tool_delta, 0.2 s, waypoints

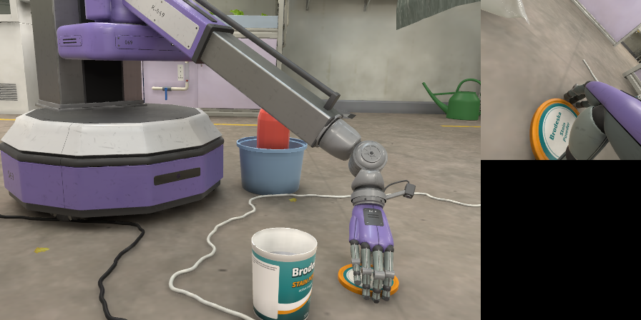R 259 395 707, -3 100 1, -10 0 -99, 93, tips 15 -20 117, 21 111 115, 4 114 118, -12 113 115, -29 109 93. Camera 402, 0 23 97, 100 -2 0

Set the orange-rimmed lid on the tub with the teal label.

R500500500500500500499t500510506i500491505m500489506r500491504l500493506
